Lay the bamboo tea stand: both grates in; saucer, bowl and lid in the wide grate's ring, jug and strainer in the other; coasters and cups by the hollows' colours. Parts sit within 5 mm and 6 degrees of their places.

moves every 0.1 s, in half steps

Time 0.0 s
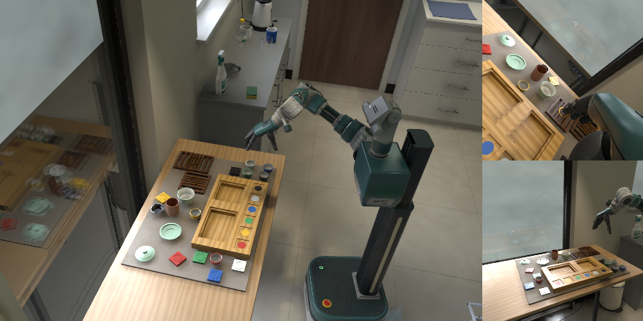C540 R531791618500600499400500501096t515488623i521606624m504606625r487607622l472604602e583772690

R502498498
R502496498
R502486498e500488502
R502472496e500474502
R502458496e500460502
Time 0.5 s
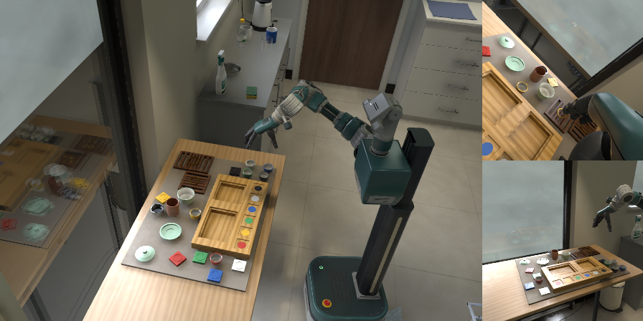C540 R531787617500600499400500501096t515488623i521606624m504606625r487607622l472604602e583769690

R504450496e500454500
R502438498e500448500
R502442498e500450500
R502450498e502454502
R502458498e502458502
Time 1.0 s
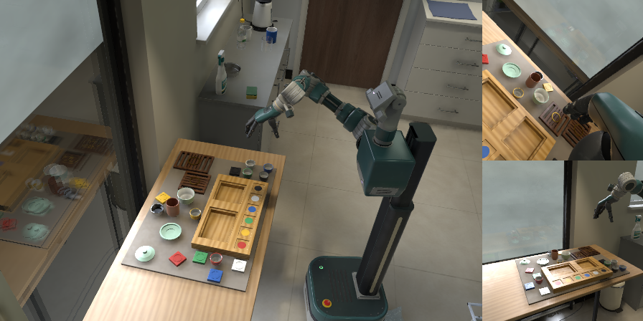C540 R531773617500600499400500501096t515488623i521606624m504606625r487607622l472604602e583756690

R502458498e500460502
R502458498e500460502
R504456498e500458502
R504452498e502456502
R502454498e500458502
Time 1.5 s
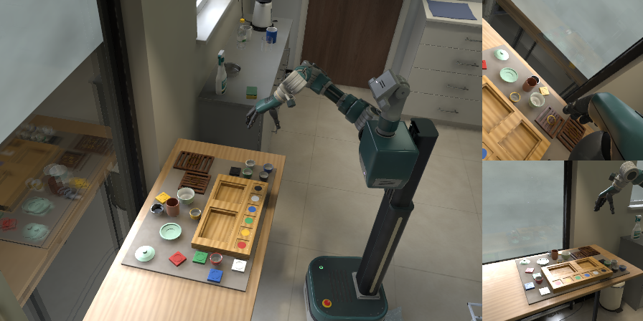C540 R531761618500600499400500501096t515488623i521606624m504606625r487607622l472604602e583744690

R502456496e500458502
R502462496e500460502
R502472496e502466504
R502484498
R502494498
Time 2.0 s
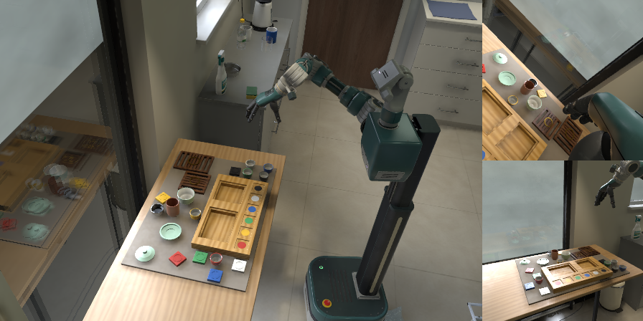C540 R531754617500600499400500501096t515488623i521606624m504606625r487607622l472604602e583735690

hold
hold
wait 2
B503502502
B510506506
B519512511
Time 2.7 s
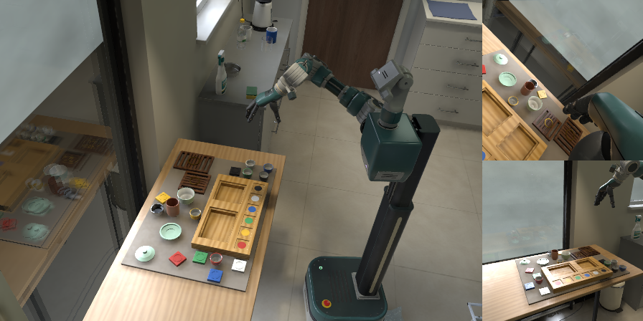C540 R531754616500600499400500501096t515488623i521606624m504606625r487607622l472604602e581735689

B528518517
B536523522
B542527525
B547530527
R504498500 B549532529
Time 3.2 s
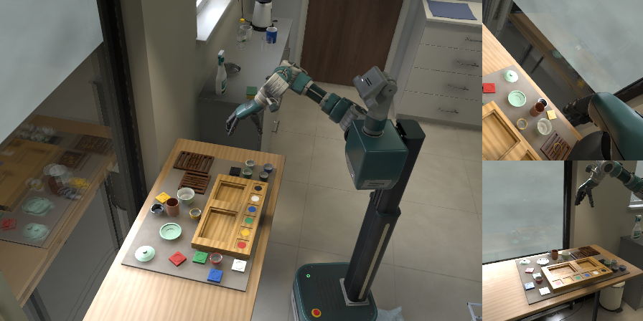C540 R509754593500600499400500493096t515488623i521606624m504606625r487607622l472604602e555735669

B551533531
B550532531
B548531529
B544528526
B538525523
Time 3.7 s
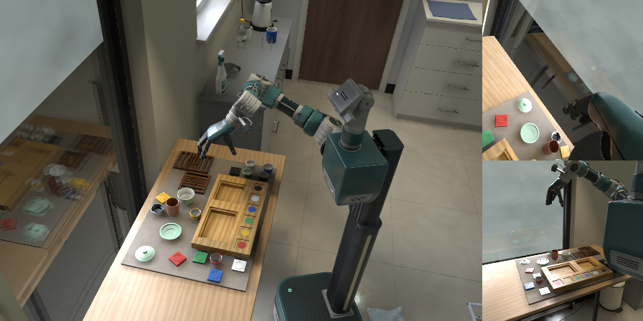C540 R485754560500600499402500482096t515488623i521606624m504606625r487607622l472604602e522735641

B532520519
B524515515
B515509509
B506504504
hold
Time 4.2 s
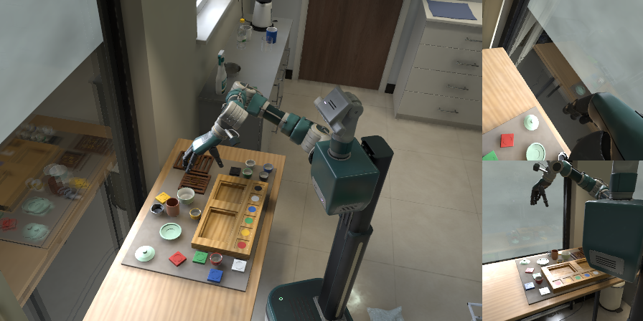C540 R476754545500600499403500478096t515488623i521606624m504606625r487607622l472604602e509735628

hold
hold
hold
hold
hold
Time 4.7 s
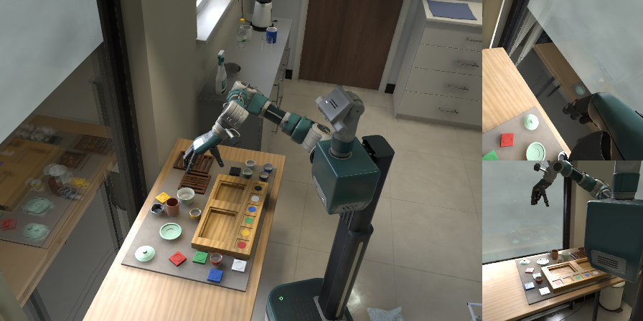C540 R477754545500600499403500478096t515488623i521606624m504606625r487607622l472604602e509735628

hold
hold
E491502
R503500497 E467509
E435519
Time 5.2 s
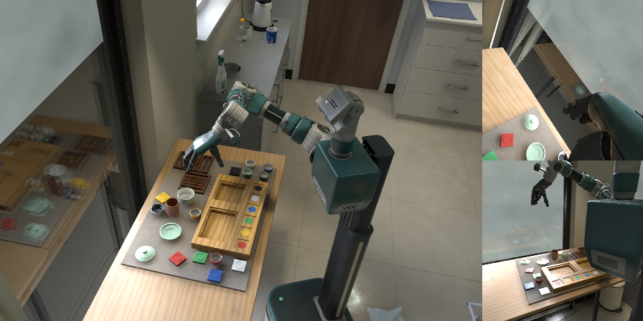C540 R477754545500600499403500478096t515488623i521606624m504606625r487607622l472604602e509735628

E407527
E396530
E407526
E437517
hold
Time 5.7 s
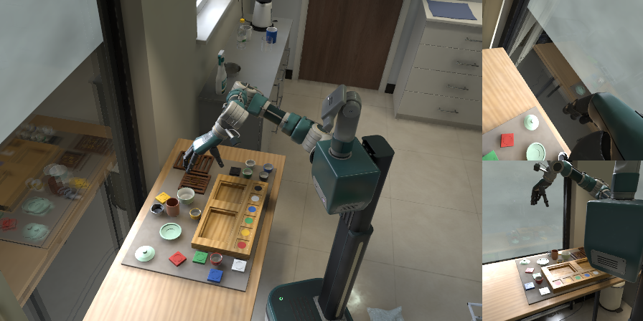C540 R477754545500600499403500478096t515488623i521606624m504606625r487607622l472604602e509735628

hold
hold
hold
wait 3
Rt500497499i500504498m500501499
Rt500490495i500512494m500508496r500504498l500502499
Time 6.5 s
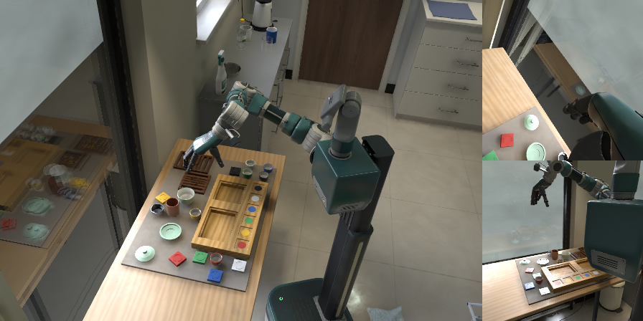C540 R477754545500600499403500478096t515487623i521606624m504607625r487607622l472604602e509735628

Rt500482489i500517489m500513492r500512493l499507495
Rt501480487i500522485m500519487r500516490l499513490
Rt500486488m500513489r500516488l499515487
Ri500509492m500511491l498514486
Rt499497496i500503496m500506495r500508493
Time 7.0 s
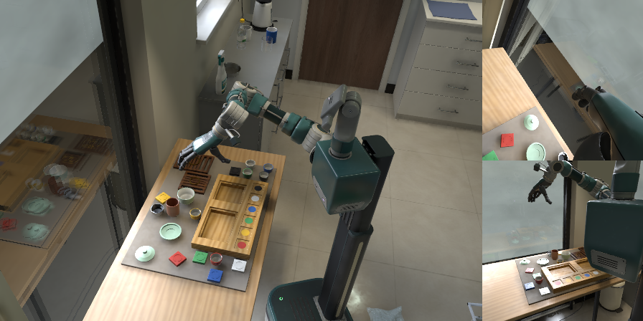C540 R477754545500600499403500478096t515464607i521629608m504628610r487626608l470621588e509735628

Rt500499498r500505496
Rl499504496
hold
R501500496498498501500
R496502493e496514501
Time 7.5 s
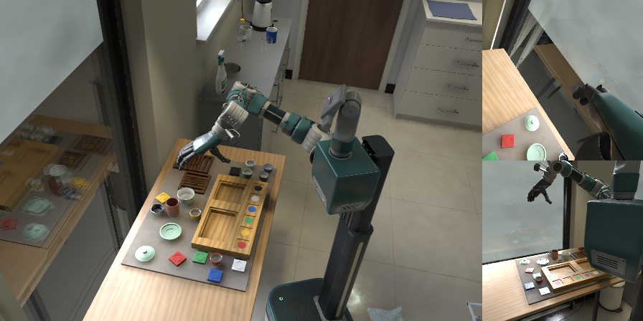C540 R476754544500600498403500477096t515464606i521630607m504630608r487630605l469625583e509735628

R491504492496496499500e493522498
R488508489494494500500e491530498
R486510487492494500500e489538499
R482512488490492501500e489546499
R478514488488492501500e489554497
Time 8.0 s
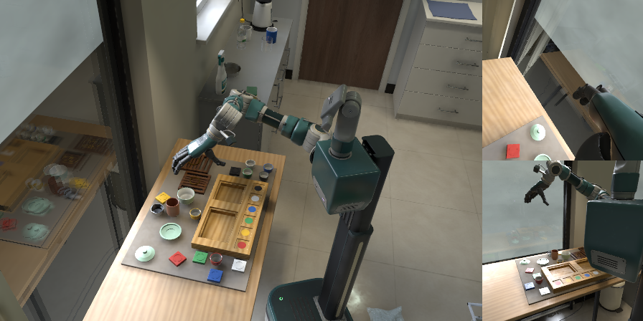C540 R472757542500600491404498471096t515464606i521630607m504630608r487630605l469625583e507743627

R472518489488494501500e492556500
R469522492485494500500e494562502
R464524498484494501500e494574500
R458528506484496502500
R453536511484498502500e505582503
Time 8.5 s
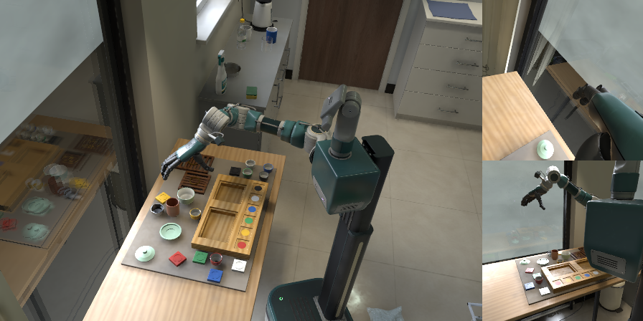C540 R461763541500598478406493467096t515464606i521630607m504630608r487630605l469625583e505759627

R452542520484502502500e508594500
R448552527486504502500e515598500
R445558541486508502500e523592506
R445566553488510501500e529590508
R446578565490512503500e536588510
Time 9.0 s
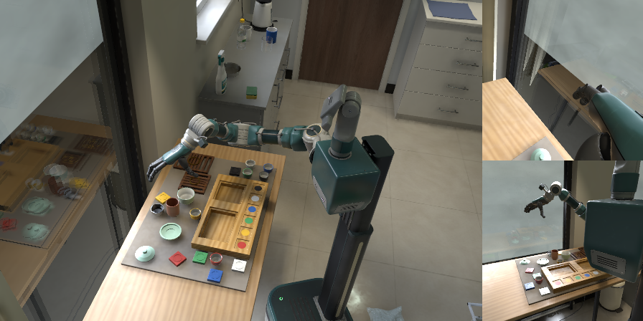C540 R448776550498594467404489473096t515464606i521630607m504630608r487630605l469625583e510783627

R449586575494516502500e543586511
R456596587496518501500e549584511
R463604598500520500500e555580511
R473610610504522499500e560574514
R484614617508522498500e563566515
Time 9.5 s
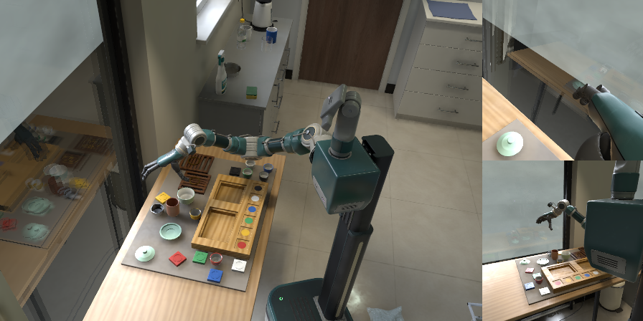C540 R435804577492594466401488491096t515464606i521630607m504630608r487630605l469625583e523804631

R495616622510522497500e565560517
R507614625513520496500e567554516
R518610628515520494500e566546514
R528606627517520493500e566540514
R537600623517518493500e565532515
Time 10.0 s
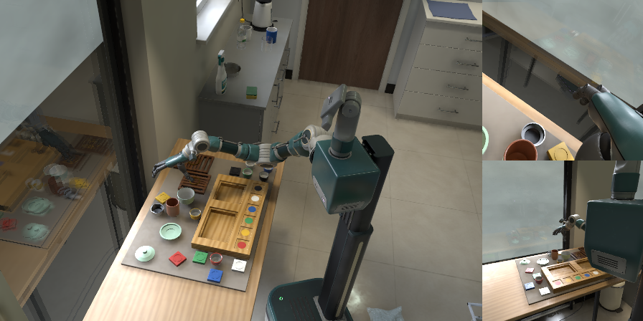C540 R438834611491597479401493508096t515464606i521630607m504630608r487630605l469625583e541818635

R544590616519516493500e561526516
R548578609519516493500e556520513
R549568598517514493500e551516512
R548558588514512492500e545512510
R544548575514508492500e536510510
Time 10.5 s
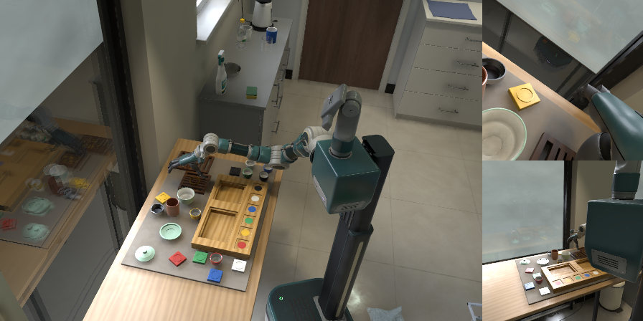C540 R449853639496600493402498519096t515464606i521630607m504630608r487630605l469625583e556823639

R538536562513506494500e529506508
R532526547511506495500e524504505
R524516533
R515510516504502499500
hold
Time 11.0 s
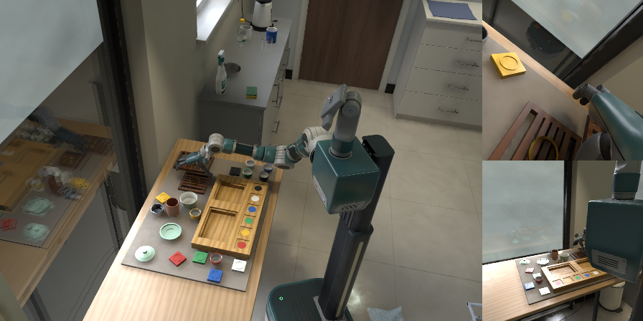C540 R455859649499600500403499522096t515464606i521630607m504630608r487630605l469625583e562825641

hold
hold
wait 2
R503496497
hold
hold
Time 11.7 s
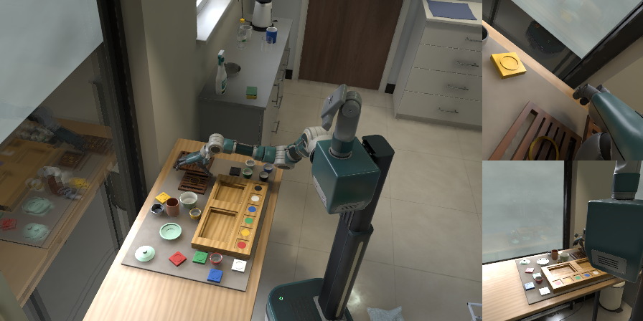C540 R456858648499600500403499522096t515464606i521630607m504630608r487630605l469625583e562825641

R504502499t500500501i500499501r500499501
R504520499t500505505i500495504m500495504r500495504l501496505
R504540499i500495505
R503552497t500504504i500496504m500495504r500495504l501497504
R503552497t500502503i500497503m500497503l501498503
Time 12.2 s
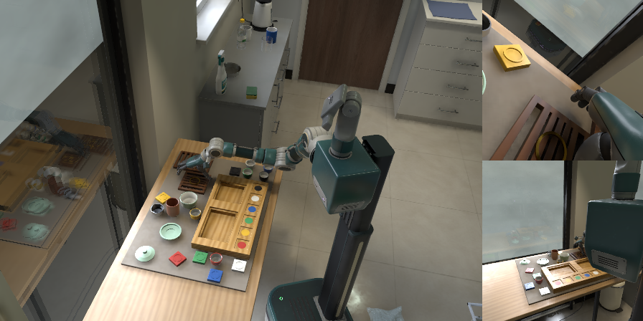C540 R456866648499600500403499522096t515468610i521625611m504626612r487626609l470621588e563826639

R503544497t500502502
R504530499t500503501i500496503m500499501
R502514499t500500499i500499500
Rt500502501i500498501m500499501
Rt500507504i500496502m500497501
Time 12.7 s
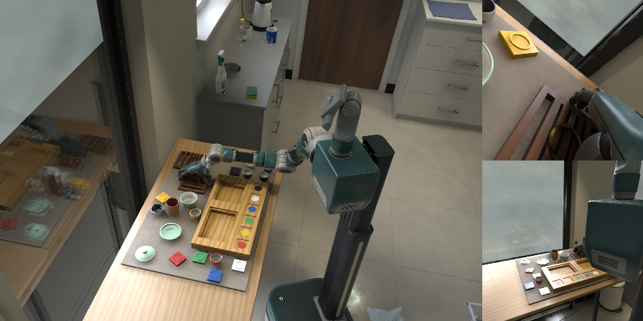C540 R456873648499600500403499522096t515471612i521622614m504624614r487624610l471620589e563827637

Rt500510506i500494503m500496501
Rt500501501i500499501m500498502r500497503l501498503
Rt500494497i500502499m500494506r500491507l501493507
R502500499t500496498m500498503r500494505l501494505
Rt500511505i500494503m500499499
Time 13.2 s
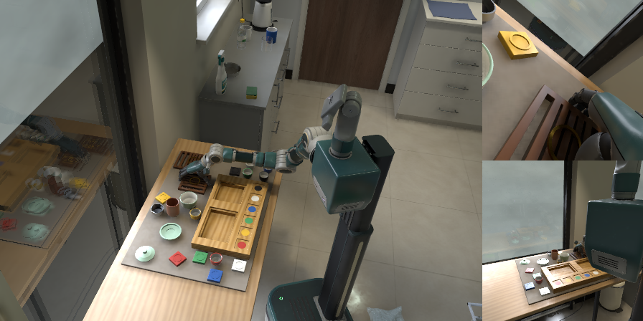C540 R456873648499600500403499522096t515471613i521621614m504618619r487618615l472614596e563827637

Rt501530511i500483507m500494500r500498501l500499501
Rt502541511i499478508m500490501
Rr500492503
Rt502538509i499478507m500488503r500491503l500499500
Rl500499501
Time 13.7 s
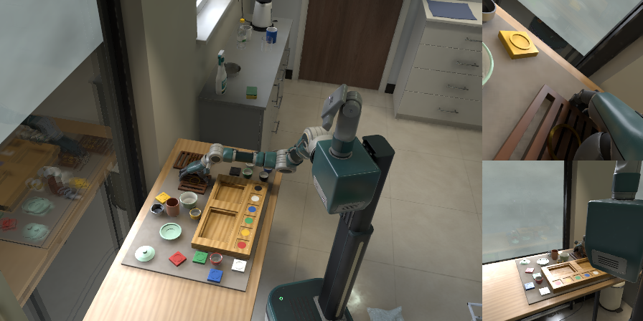C540 R456873648499600500403499522096t516478617i521618616m504618617r487618616l472612597e563827637

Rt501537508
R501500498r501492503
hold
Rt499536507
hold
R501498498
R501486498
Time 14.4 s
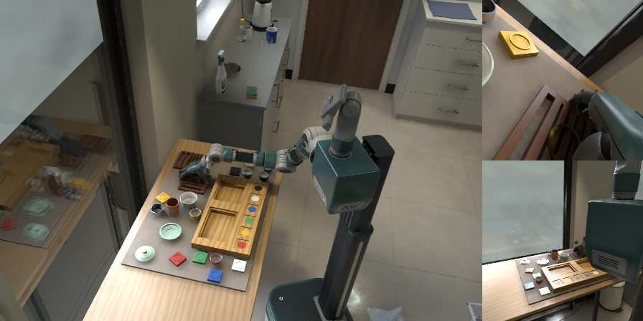C540 R456873648499600500403499522096t516478617i520618616m503618617r487618616l472611597e563827637

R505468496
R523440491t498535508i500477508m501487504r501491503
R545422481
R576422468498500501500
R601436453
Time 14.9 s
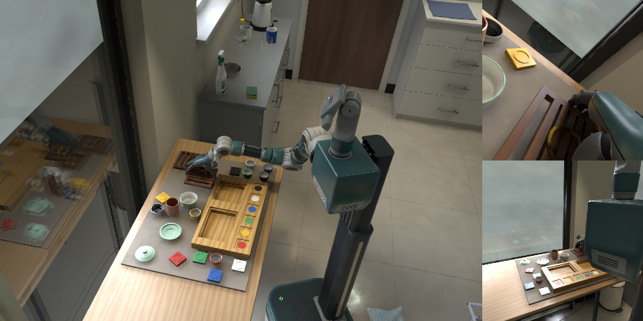C540 R467857643498600499403499522096t516478617i521617617m504617618r487617616l472611597e571827641

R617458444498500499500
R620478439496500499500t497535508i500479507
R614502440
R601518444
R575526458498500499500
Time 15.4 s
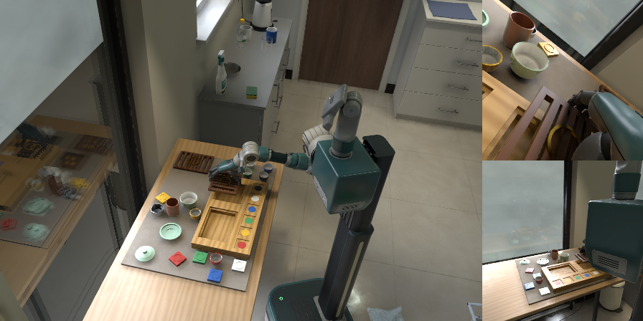C540 R495856629498600497403499522096t515478617i521617617m504617618r488617616l472611597e598829636

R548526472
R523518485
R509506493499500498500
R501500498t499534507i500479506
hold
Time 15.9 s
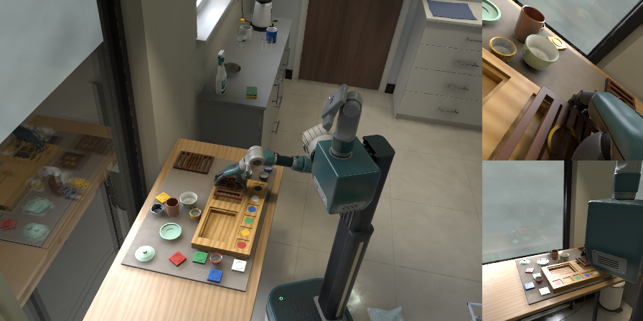C540 R500859626499600496403500523096t515477617i521617617m504617618r488617616l472611597e605829633

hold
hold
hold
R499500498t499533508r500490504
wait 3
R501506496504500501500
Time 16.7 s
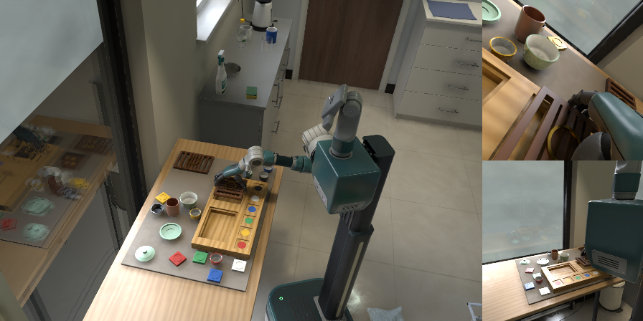C540 R499859626499600496403500523096t516477617i521617617m504617618r488616616l472611597e604829633

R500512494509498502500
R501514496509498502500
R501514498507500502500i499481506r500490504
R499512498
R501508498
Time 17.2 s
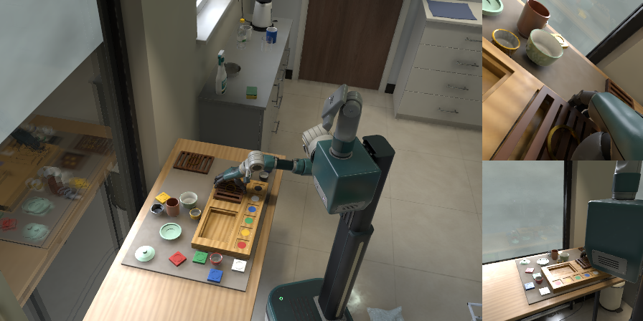C540 R499863626497600502403497522096t516477617i521617617m504617619r487616617l472611597e606830631

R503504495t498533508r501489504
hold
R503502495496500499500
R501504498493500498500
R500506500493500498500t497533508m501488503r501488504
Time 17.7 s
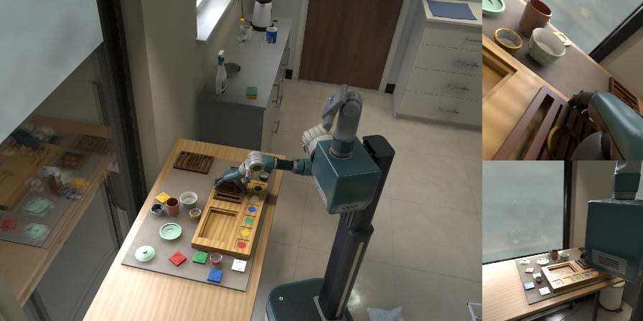C540 R500864625499600499403499522096t516477617i521617617m504617619r487616617l472611597e606830631

R499504502494500500500
hold
R502502499498500501500
hold
Rt496533508i500481506
Rt498526508i500486505m501491502r501491503
Rt499508503i500495502m500497501r500497501
R499502498500500500500t501500500i500501500m500501500r500501500
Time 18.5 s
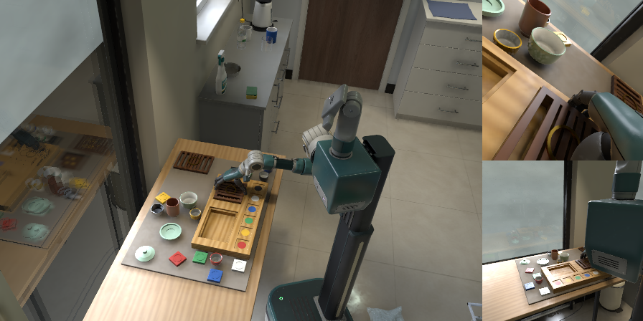C540 R499864626499600496403500522096t516476617i521617617m504617619r488617616l472611597e606830631

Rt501499499i500502499m500501499r500501499l500501499
Rt503498498i500502498m500502498r500502499l500502498
Rt499497498i500502498m500502498r500502498l500503497
Rt499497497i500503497m500503497r500503498
R501498498i500501499r500502498
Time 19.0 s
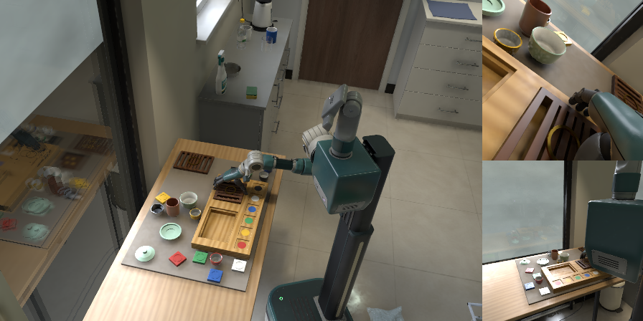C540 R499865626499600496402500522096t516472614i521621614m504621615r487620614l473611597e606830631

Rt499498498m500501499r500503497l500504497
Rt500499499m500501500r500503497l499507494
Rr500502498l499506495
Ri500501500l499505495
hold
R499488498t500500501
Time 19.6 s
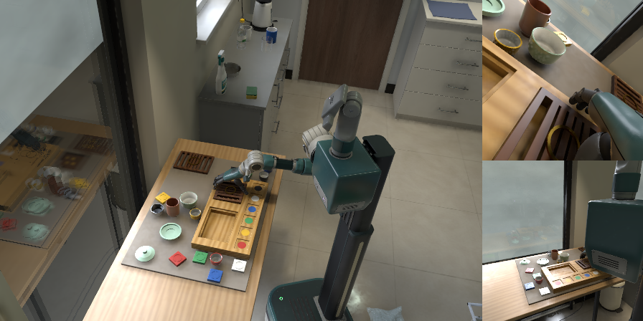C540 R499865626499600496402500522096t516471613i521622614m504622615r487623611l472617592e606830631

R501476498
R499462498
R499456498
R500462500
R502476499
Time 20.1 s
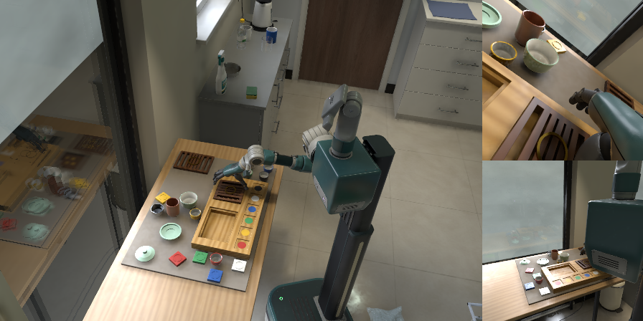C540 R499856626499600496403499522096t515471614i521622614m504622615r487623611l472617592e604829634

R501488498
hold
hold
hold
R494496500501500502500
R482494503501500504500
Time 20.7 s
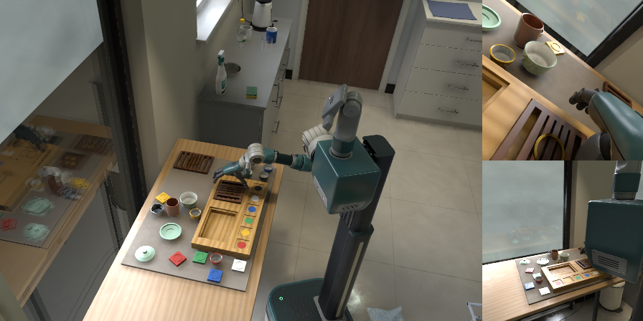C540 R499854626498600496402499522096t515471614i521622614m504622615r487623611l472617592e603829634

R462498511505500511500
R440504517509500516500
R428506518510500520500
R426504519510500522500
R446510513507500519500
